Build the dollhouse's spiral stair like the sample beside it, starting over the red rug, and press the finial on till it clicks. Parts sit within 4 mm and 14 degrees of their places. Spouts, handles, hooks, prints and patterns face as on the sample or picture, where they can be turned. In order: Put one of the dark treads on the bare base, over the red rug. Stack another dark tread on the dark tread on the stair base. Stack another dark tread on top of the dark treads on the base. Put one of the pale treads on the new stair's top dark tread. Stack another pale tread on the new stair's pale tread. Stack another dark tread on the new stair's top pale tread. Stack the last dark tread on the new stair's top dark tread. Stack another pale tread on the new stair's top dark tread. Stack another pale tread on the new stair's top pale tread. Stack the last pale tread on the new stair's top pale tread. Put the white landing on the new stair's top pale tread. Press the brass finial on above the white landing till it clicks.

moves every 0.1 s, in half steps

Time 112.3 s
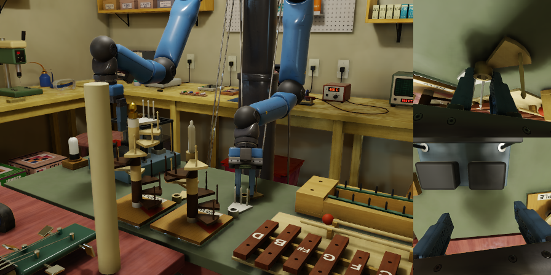C515 R425570539500600500588500452094e459533608 L526608502495580441600500491027e574552602

L500446503500504500500
L498426506500516500500
L495414509500528500500
L489420507500534500500
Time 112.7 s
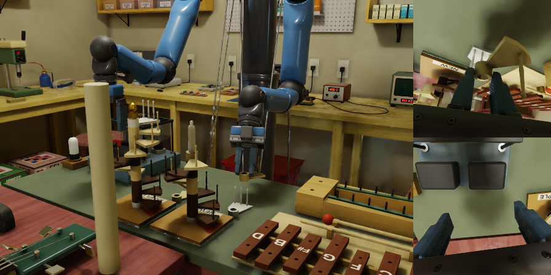C515 R425570539500600500588500452094e459533608 L525591503485580442597500476027e576552604

L484434500500536500500
L479442488500536500500
L475446477500536500500
L468450467500538500500
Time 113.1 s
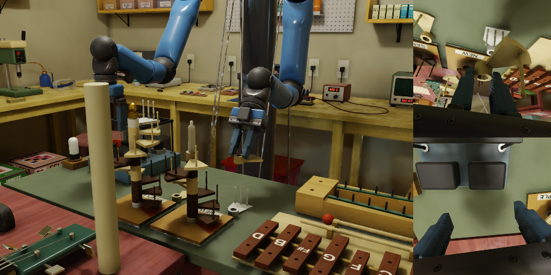C515 R425570539500600500588500452094e459533608 L520578500470580449586500450027e574552600

L463448460500538500500
L460444453500536500500
L459442449500536500500
L459438449500538500500
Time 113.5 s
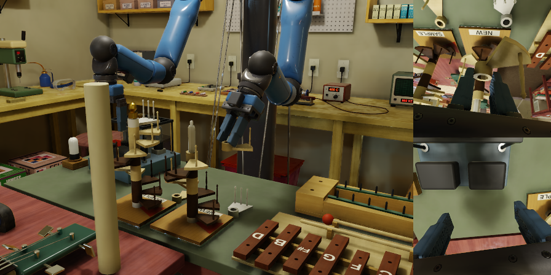C515 R425570539500600500588500452094e459533608 L511566489456580459568500427027e567549584

L459434452500538500500
L462430457500536500500
L464426461500536500500
L466426465500536500500
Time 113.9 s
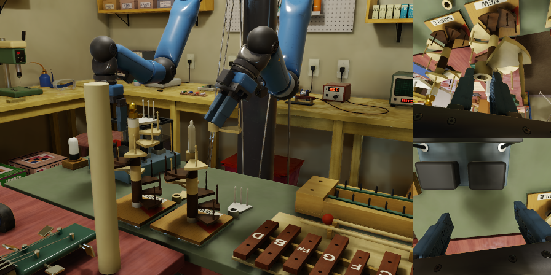C515 R425570539500600500588500452094e459533608 L502550480447580473545500411027e560540564

L468430467500536500500
L469438468500536500500
L468446469500536500500
L471464472500532500500
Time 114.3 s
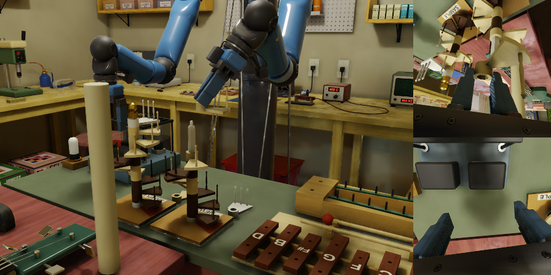C515 R425570539500600500588500452094e459533608 L495537473442581489518500402026e555527548

L476484476500528500500
L477502477499524502500
L481514479499518502500
L488522486500512500500
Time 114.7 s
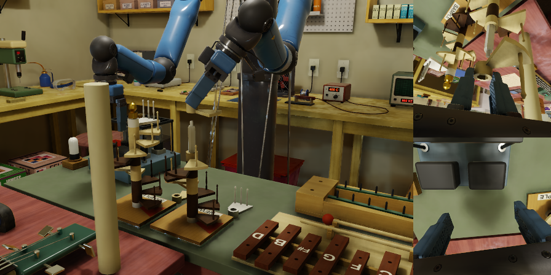C515 R425570539500600500588500452094e459533608 L491538468440580499502500400026e552517540

L493522492
L498512499498502499500
hold
L500500503500500500500
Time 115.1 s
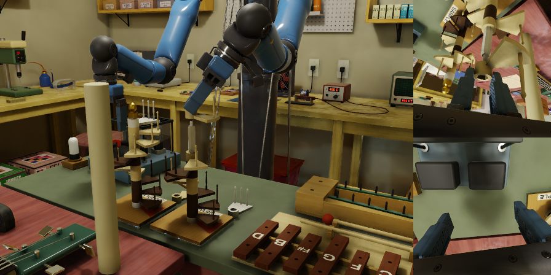C515 R425570539500600500588500452094e459533608 L490541467441581500499500400027e552516539

L500500500
hold
L500500500
L500508500
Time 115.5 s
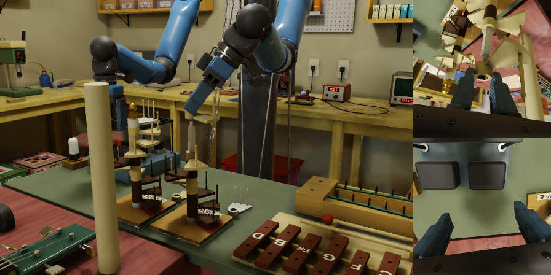C515 R425570539500600500588500452094e459533608 L490541467441581500500500400027e552516539

L501516498499500502500
L503520500
L502518501
L500514500
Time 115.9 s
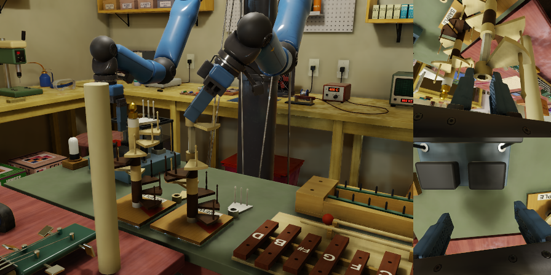C515 R425570539500600500588500452094e459533608 L490545467440580500500500400027e552518540

L500510500
L500506500
hold
hold
hold
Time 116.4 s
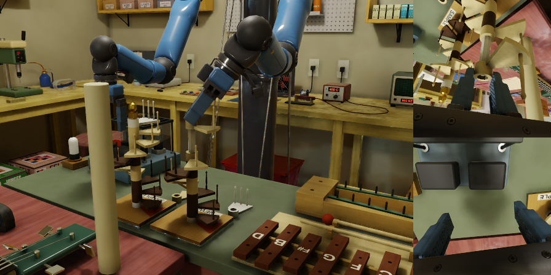C515 R425570539500600500588500452094e459533608 L490547467440580500500500400026e552518540

L500518500
L500540500
L500552500
L500554500
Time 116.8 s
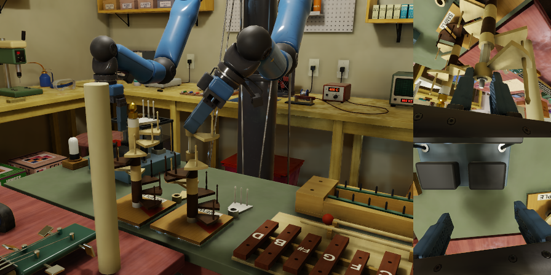C515 R425569539500600500588500452094e459533608 L490552467439580500500500400027e553519541

L503556500
L504540501501502498515
L504526501
hold
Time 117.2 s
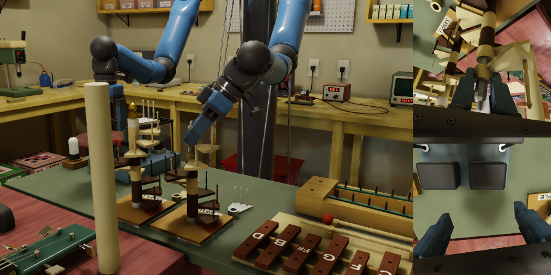C515 R425570539500600500588500452094e458533608 L489559467439579500499499400026e553520541

hold
hold
hold
hold
